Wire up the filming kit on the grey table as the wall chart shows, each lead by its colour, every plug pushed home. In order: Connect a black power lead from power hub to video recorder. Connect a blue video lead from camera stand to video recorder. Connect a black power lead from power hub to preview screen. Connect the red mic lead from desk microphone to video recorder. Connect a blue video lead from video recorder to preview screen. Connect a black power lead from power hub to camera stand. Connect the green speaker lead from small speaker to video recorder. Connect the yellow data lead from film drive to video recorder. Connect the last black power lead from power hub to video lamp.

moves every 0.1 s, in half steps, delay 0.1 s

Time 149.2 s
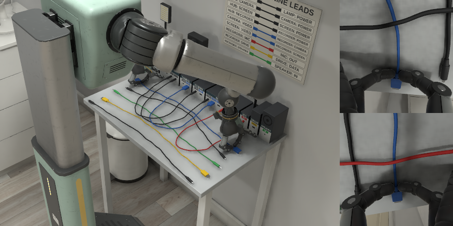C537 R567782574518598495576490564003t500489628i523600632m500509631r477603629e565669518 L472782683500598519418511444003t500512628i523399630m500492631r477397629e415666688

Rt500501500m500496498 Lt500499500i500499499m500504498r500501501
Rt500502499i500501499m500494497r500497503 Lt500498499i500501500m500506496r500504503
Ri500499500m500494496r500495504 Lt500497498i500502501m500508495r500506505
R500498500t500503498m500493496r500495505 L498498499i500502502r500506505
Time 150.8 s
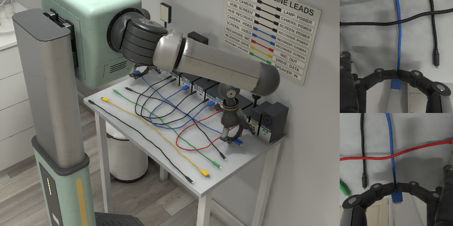C537 R567772574518598495576490564000t500489628i523589640m500506631r477581644e567664515 L473772684500598519418511444000t500511628i523414642m500494630r477419644e412662690

hold
Ri500495502r500498501 Li500504502
Rr500498501 Li500505502
R489496491 L490494489
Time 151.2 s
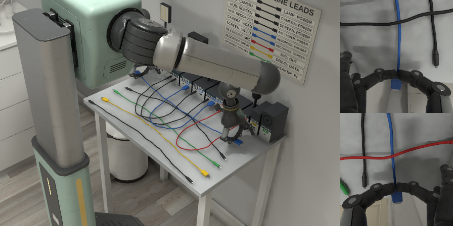C537 R567772574518598495576490565000t500489628i523582643m500506631r477580644e567663516 L473772684500598519418511444000t500511628i523416642m500494630r477422645e412662690

R475488478i500496502r500498501 L475488476i500504502
R455480459500492500500 L455482457500506500500i500503502
R435476444500478500500 L437476440500516500500e457486503
R420474433502468501500 L425472426498524499500e447482501
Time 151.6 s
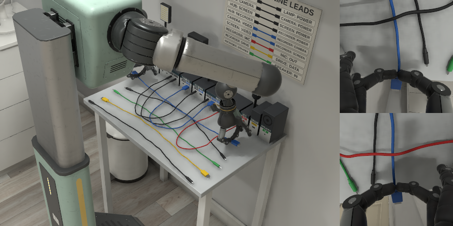C537 R560769568518598496573490568000t500489628i523578645m500506631r477578645e567662508 L466769677501598519416511447000t500511628i523421645m500494630r477422645e405660691

R414472428502464501500 L421472420498528499500e444484498
R410470426499462502500t500506497m500490494 L418472417497528501500t500494497i500500499m500510494e447492492
R409470428499462502500m500491494 L418470417497528501500m500509495e445492491
R419466436501464503500 L429468428498526499500
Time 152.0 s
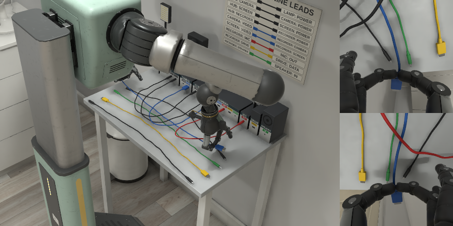C537 R541763553518598501551490585000t500489628i523578645m500506631r477578645e565660496 L448763660505598517407511465000t500511628i523422645m500494630r477422645e392657690

R434458450501466503500 L446466444500524500500i500501500m500510494
R461458490499466502500m500490494 L491468470499530502500
R491464542497464503500e519484547 L547470496497542501500i500500501
R510474583496458505500t500507496m500488492e523482578 L582468507496552500500t500493496m500511493
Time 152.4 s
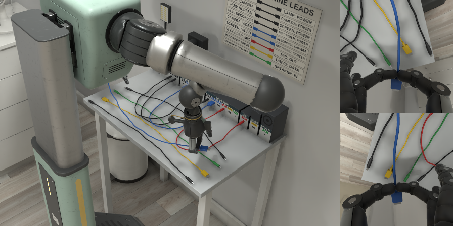C537 R528754547516599506527489596000t500490628i523577645m500506631r477578645e566658495 L442756650509598515401511487000t500511628i523423645m500494631r477422645e389655689

R514486604498452506500t500506497m500490494e516488583 L590464499497556501500t500492496m500513492
R511498610498450506500t500507496m500488492 L587470494498556499500t500491495m500515490
R513506610498450506500t500508495m500486491 L591482496498556499500t500490494m500517488
R514514609498448506500t500510494m500484489 L594498504498556499500t500489493i500500499m500519487
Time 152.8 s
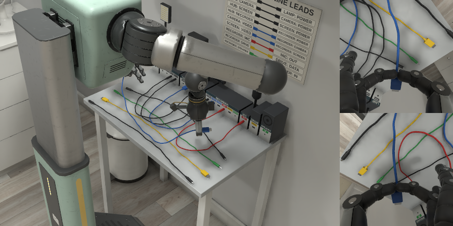C537 R532753570509599508491493599000t500490628i523577645m500506631r477578645e569657513 L461750650514599509405511529000t500511628i523422645m500494631r477422645e403653692

R518518610499448506500m500482488 L596508511496556498500
R521522612500450504500t500512492m500481486e492504584 L598518514496556498500t500488492m500519486e562502498
R522526610498450504500e486502588 L597524518498554499500e571504496
R524532606498456504500e479508589 L593534523498538499500e571512492
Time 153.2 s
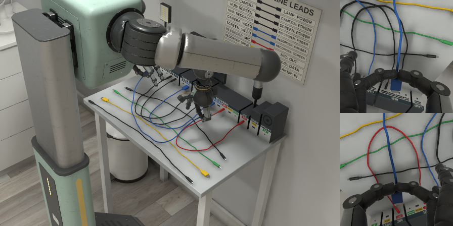C537 R535757591502600509459493591000t500490628i523577645m500506631r477578645e568658526 L480752652516599501422512561000t500511628i523422645m500494631r477422645e413654692

R526538601500468504500e473512587 L585544526498516499500
R528544593501482503500 L566544524501504498500
R529546580 L543536521
R526544557 L520524513t500490494m500517489r500499499
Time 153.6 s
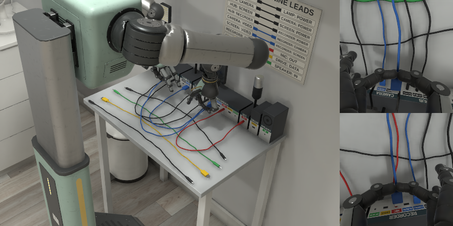C537 R542767616497600507437493577000t500490628i523577645m500506631r477578645e560662550 L500762658516599497434512574000t500511628i523422645m500494631r477422645e429659689

R521534533 Lt500492496i500498499m500513492r500497499
R513520514 L499498497t500495497m500509494r500497498
R506506502t500510494m500483489 Lt500496498i500496498m500506496r500496498
Rt500507496i500499500m500488493r500499500 Li500494498m500507496r500495497
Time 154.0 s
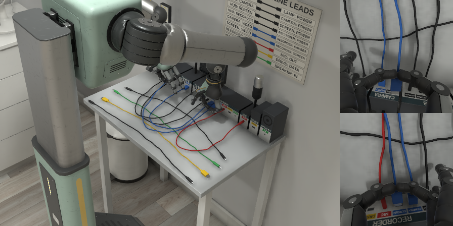C537 R547773624497600507437493578000t500490628i523577645m500506631r477578645e557665554 L502764659516599498434513574000t500511629i523421644m500494631r477420644e429659688

R500500496501500498500t500506497m500490494 Li500495498
Lt500495497i500498499m500509495r500498499
Ri500501500 Lt500494497i500502501m500509494r500501500
R498498499r500501500 Li500503502m500510494r500503501
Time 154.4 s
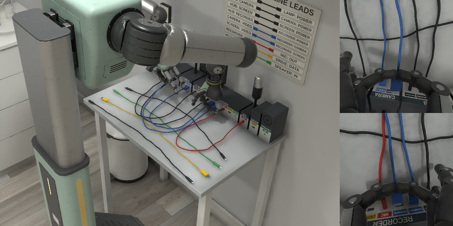C537 R547773623498600508437493578000t500490629i523577646m500506631r477577645e557665554 L502764659516599498434513574000t500511629i523416642m500494631r477416642e429659688

R501500503499500508500 Li500504502r500504502
R505502504497502516500
R506500502496502514500 Li500503501r500503502
R500500500
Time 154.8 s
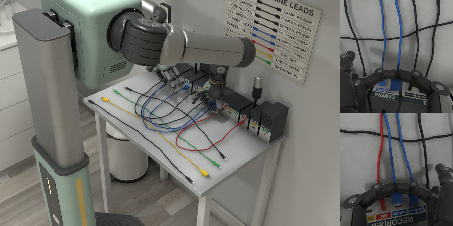C537 R547774624490599506439489578000t500490629i523578646m500506631r477578645e556666556 L502764659516599498434512574000t500511629i523420644m500494631r477420644e429659688

Lt500494496i500502501r500502501
hold
hold
R503500499501498498500
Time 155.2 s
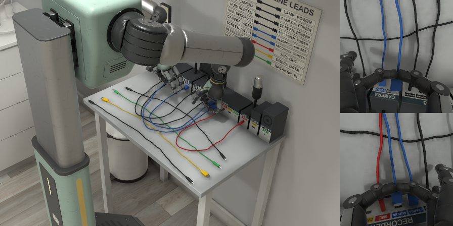C537 R547774625490599505439489578000t500490629i523578646m500506631r477578645e555666556 L502764659516599498434513574000t500511629i523422645m500494631r477422645e429659688

R504502502500494496500
R504502502
R504500502501498498500
R506498502
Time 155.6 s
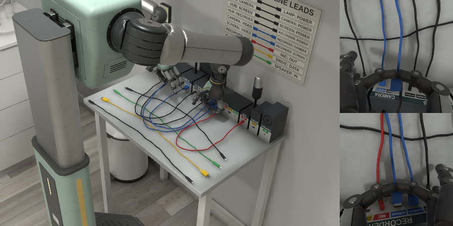C537 R548775625492600505436491576000t500490629i523578646m500506631r477578645e555666557 L502764659516599498434513574000t500511629i523422645m500494631r477422645e429659688

R506498502
Rt500507496m500488493
Rt500509495m500486491
Rt500510494m500484489
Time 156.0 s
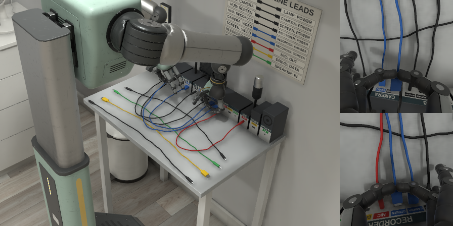C537 R548775626492600505436491576000t500490629i523578646m500506631r477578645e554666558 L502764659516599498434513574000t500511629i523422645m500494631r477422645e429659688

Rt500511493m500483488
R504496502501500498500t500513491m500480485
R506496502503498493500
R507494503505498485500t500513492
R510494507506498487500
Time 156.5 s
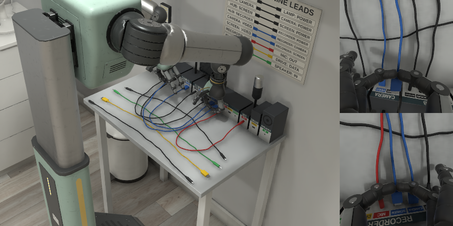C537 R549775626495600506435492576000t500490629i523578646m500506631r477578645e555665557 L502764659516599498434513574000t500511629i523422645m500494631r477422645e429659688

R513494510
R515492511501500498500
R518492514
R521494518
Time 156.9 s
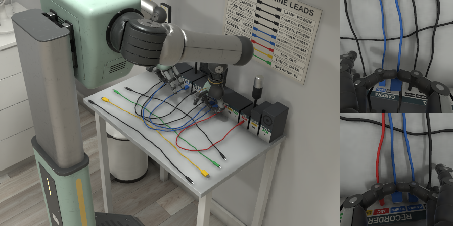C537 R550774626499600506434494575000t500490629i523578646m500507632r477578645e554665558 L502764659516599498434512574000t500511629i523422645m500494631r477422645e429659688

R517494516
R520492515
hold
R511494509
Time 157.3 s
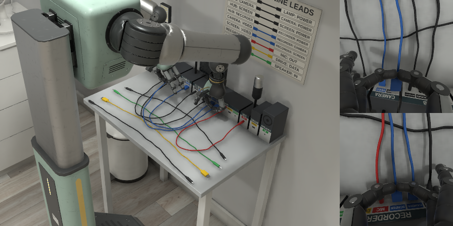C537 R550774627499600506434495575000t500490629i523578646m500507632r477578645e554665559 L502764659516599498434513574000t500511629i523422645m500494631r477422645e430659688

R504496502
R499498497
R495498496
R495498496
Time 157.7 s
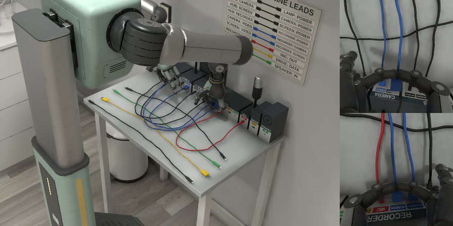C537 R550774627500600507434495575000t500490629i523578646m500507632r477578645e555665558 L502764659516599498434513574000t500511629i523422645m500494631r477422645e430659688

R495498496
Rt500510493i500499500m500483488r500499500
Rt500508495m500486491
Rt500509494m500485490 Lt500494497m500509494
Rt500506496i500506497m500490493r500506497 Lt500496497m500507495
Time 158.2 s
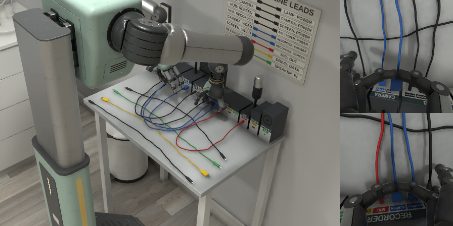C537 R550774627500600507434494575000t500490630i523576646m500507632r477577645e555665557 L502764659516599498434513574000t500511629i523422645m500494631r477422645e429659688

Rt500499498i500514493m500499497r500517491 Lt500496498i500499499m500506496r500499500
Rt500494500i500522486m500507499r500519489 Lt500497498i500496498m500505497r500496498
Rt500493500i500518489m500509499r500520487 Li500493497r500494497
Rt500493500i500513491m500509500r500513490 Lt500498499i500491496r500492496
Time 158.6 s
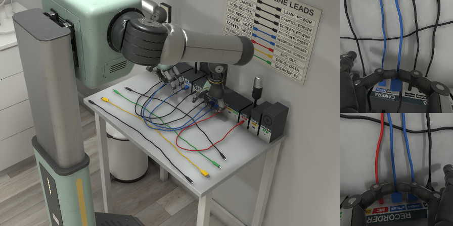C537 R550774626499600507434494575007t500487629i523595635m500511630r477595636e555665557 L502764659516599498434513574000t500511629i523419644m500494631r477419644e429659688

Rt500494500i500508494m500505500 Li500492496r500492496
Rt500498500m500501500 Li500495497
Li500496497r500496497
R496484494
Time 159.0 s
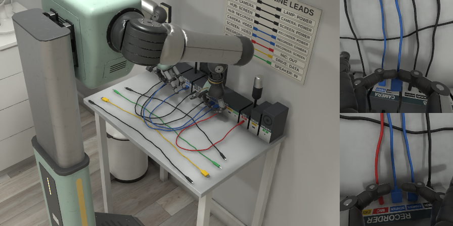C537 R550774626499600507434494575015t500483629i523602630m500515630r477602629e555665557 L502764659516599498434513574000t500511629i523411640m500494631r477411640e429659688

R491466490
R487454475500504500500t500501500e521470481
R481452459500510500500e527470468 L500498496
R483458445501526498500e528486451 L510496487497500503500
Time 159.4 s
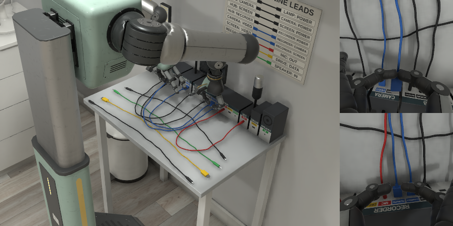C537 R547767623500600507436494577015t500483629i523603629m500515630r477603629e558662554 L502764659516599498434513574000t500511629i523410638m500494631r477410638e429659688

R488468438502542496500 L523494473492500508500
R494478432500552496500 L540494458489500510500
R502484431501554494500 L555498448486500513500
R503488432501554494500 L568504442481500518500
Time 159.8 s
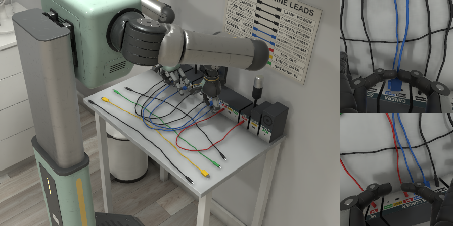C537 R546760608507600507468495595014t500483629i523603629m500515630r477603629e564660539 L510763651509599490433514573000t500511629i523410638m500494631r477410638e441661684

R504494430500554496500 L577512442481500520500
R506498431500554496500e510502456 L574522456485500515500
R506500431501554494500e509494465 L562532472492498508500
R506502431501554494500e509486469 L543534492497498503500
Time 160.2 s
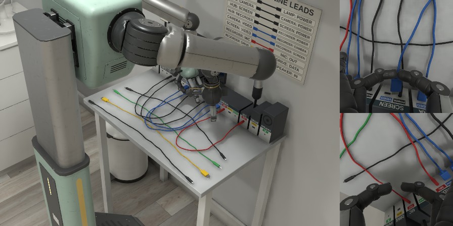C537 R547760593513599504509495599014t500483629i523603629m500515630r477603629e567660529 L526768641497598479431514571000t500511629i523410638m500494631r477410638e462665670

R507504433501554494500e507492468 L525526507
R509506434501554494500e505496467 L509514508
R509510434501552494500e505490474 L501504503
R511512435501552494500e505490474
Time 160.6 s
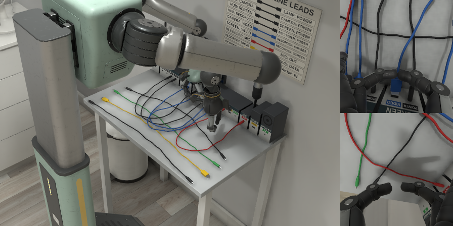C537 R550762578518598499548492588014t500483629i523603629m500515630r477603629e568658522 L530772642497597478431514571000t500511629i523410638m500494631r477410638e466667665

R512516438500552496500
R510520448500546496500
R509520460500538496500
R503512477499522497500
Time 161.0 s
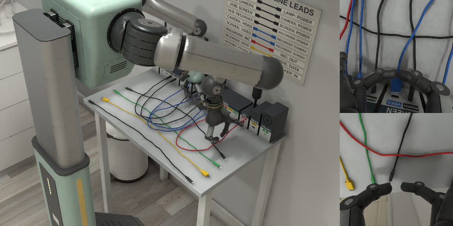C537 R552766566520598493574490566014t500483629i523603629m500515630r477603629e568660515 L530772642497598478431514571000t500511629i523410638m500494631r477410638e466667665

hold
hold
hold
hold
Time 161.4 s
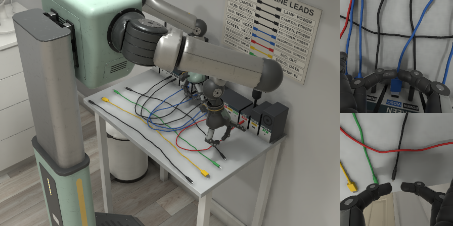C537 R552767565520598491577490564014t500483629i523603629m500515630r477603629e568660515 L530772642497598478431514571000t500511629i523410638m500494631r477410638e466667665

hold
R497498501 L496498500
R497498503
hold
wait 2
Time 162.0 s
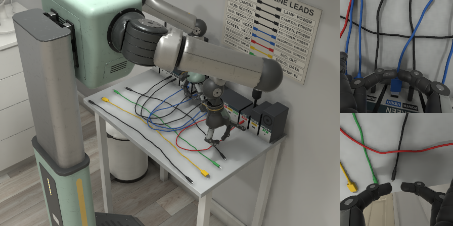C537 R552767565520598491576490564014t500483629i523603629m500515630r477603629e568660515 L529772642497598478431514571000t500511629i523410638m500494631r477410638e466667665

L500500504496502500500
L505502509493504501500
L506502507495502502500
L503502503
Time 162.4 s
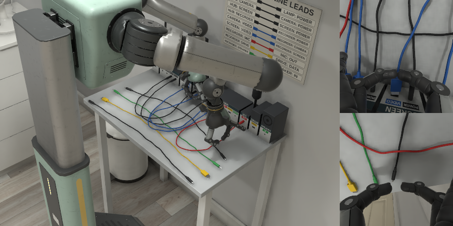C537 R552767565520598491576490564014t500483629i523603629m500515630r477603629e568661515 L531773643496597475432516571000t500511629i523410638m500494631r477410638e468667663

L501502503
L500500504
L500498504
L502498505
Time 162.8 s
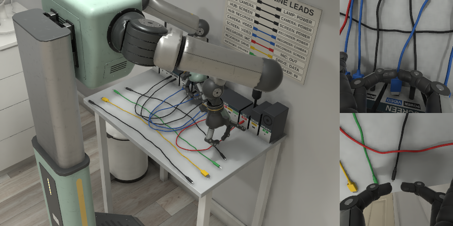C537 R552767565520598492576490564014t500483629i523603629m500515630r477603629e568660515 L531773644496597474432516571000t500511629i523410638m500494631r477410638e469668662

L502498505
hold
hold
L500500504508502491500
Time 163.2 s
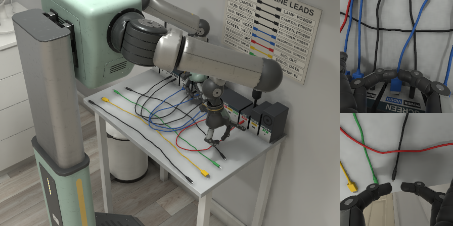C537 R552767565520598492576490564014t500483629i523603629m500515630r477603629e568661515 L532773644496597475432516571000t500511629i523410638m500494631r477409638e470668661

L499500506518502484500
L499498506521502483500
L502498505521502483500
L502498505521502481500
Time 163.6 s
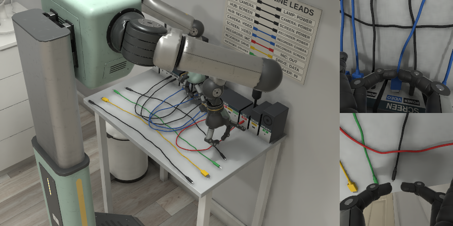C537 R552767565520598492576490564014t500483629i523603629m500515630r477603629e568661515 L532774644507599488435513575000t500511630i523410638m500494632r477409638e463667668

L504496506519502482500e483492519
L508496508
L510494511504500495500
L515494515
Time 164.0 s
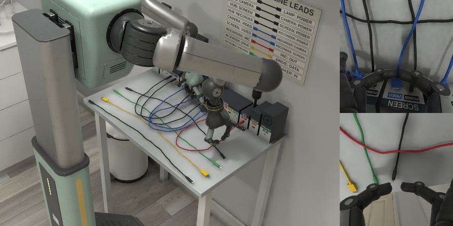C537 R552767565520598492576490564014t500483629i523603629m500515630r477603629e568661515 L532774645514599496437512577000t500512630i523410638m500494632r477410638e461667670

L518494519
L521494522
L525494524
L525496524
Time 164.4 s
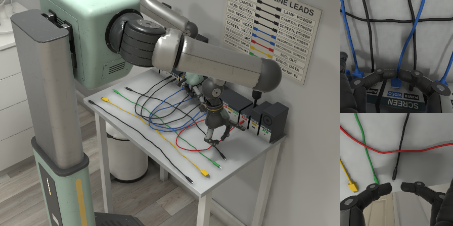C537 R552766565520598492576490564014t500483629i523603629m500515630r477603629e568661516 L532773645514599496437512577000t500512629i523410638m500494632r477410638e461667670

hold
L517498516
L509500508
L505500504
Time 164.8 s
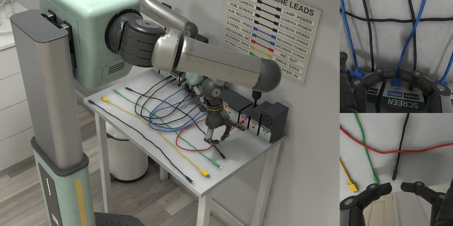C537 R552767565520598492576490564014t500483629i523603629m500515630r477603629e568661516 L532774645515599497437512576000t500512629i523410638m500494631r477410638e461667670

L502500501
hold
hold
L502494501492500503500
